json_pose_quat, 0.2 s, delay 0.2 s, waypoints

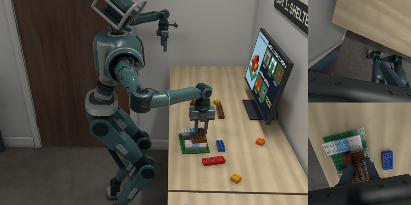R 380 -431 68, 1 -1 -100, 100 -8 1, 31. L 332 398 202, 1 0 -100, 0 -100 0, 110. Base. Camera 3 -1720 934, 11 87 -47, 99 -13 -1
{"right": {"position": [0.380, -0.431, 0.068], "rotation": [0.005, 0.733, 0.680, 0.001], "gripper": 0.031}, "left": {"position": [0.332, 0.398, 0.202], "rotation": [0.001, -1.000, 0.000, -0.003], "gripper": 0.110}, "base": [0.000, 0.000, 0.000]}

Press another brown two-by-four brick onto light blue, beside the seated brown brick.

{"right": {"position": [0.380, -0.431, 0.053], "rotation": [0.005, 0.736, 0.677, 0.000], "gripper": 0.000}, "left": {"rotation": [0.000, -1.000, 0.000, 0.000]}}
